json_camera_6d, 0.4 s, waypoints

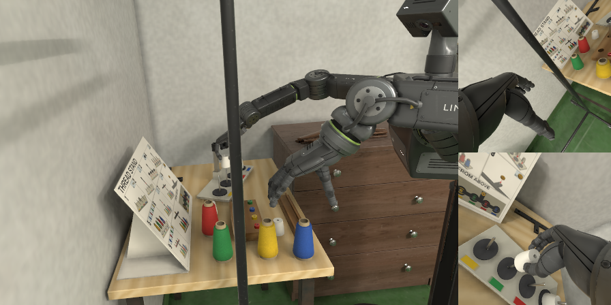R -16 17 1297, 4 93 37, -97 -6 25, 25, tips 12 19 104, 20 56 106, 5 58 106, -8 35 50, -18 34 45. L 131 81 581, 6 93 35, 97 3 -24, 81, tips 13 10 103, 18 -89 104, 3 -89 105, -11 -90 102, -24 -88 86. Base. Camera 605, -6 -93 -35
{"right": {"position": [-0.016, 0.017, 1.297], "rotation": [-0.256, 0.366, -0.895, -0.966, -0.056, 0.254], "gripper": 0.025, "thumb": [0.012, 0.019, 0.104], "index": [0.020, 0.056, 0.106], "middle": [0.005, 0.058, 0.106], "ring": [-0.008, 0.035, 0.050], "little": [-0.018, 0.034, 0.045]}, "left": {"position": [0.131, 0.081, 0.581], "rotation": [0.237, -0.357, 0.903, 0.970, 0.029, -0.243], "gripper": 0.081, "thumb": [0.013, 0.010, 0.103], "index": [0.018, -0.089, 0.104], "middle": [0.003, -0.089, 0.105], "ring": [-0.011, -0.090, 0.102], "little": [-0.024, -0.088, 0.086]}, "base": [0.000, 0.000, 0.000]}

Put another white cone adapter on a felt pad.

{"right": {"position": [-0.015, 0.043, 1.306], "rotation": [-0.256, 0.366, -0.895, -0.966, -0.057, 0.253], "gripper": 0.010, "thumb": [0.012, 0.025, 0.103], "index": [0.020, 0.054, 0.105], "middle": [0.005, 0.054, 0.104], "ring": [-0.008, 0.035, 0.050], "little": [-0.018, 0.035, 0.045]}, "left": {"position": [0.131, 0.081, 0.581], "rotation": [0.237, -0.358, 0.903, 0.970, 0.028, -0.243], "gripper": 0.081, "thumb": [0.013, 0.010, 0.103], "index": [0.018, -0.089, 0.104], "middle": [0.003, -0.089, 0.105], "ring": [-0.011, -0.090, 0.102], "little": [-0.024, -0.088, 0.086]}, "base": [0.000, 0.000, 0.000]}
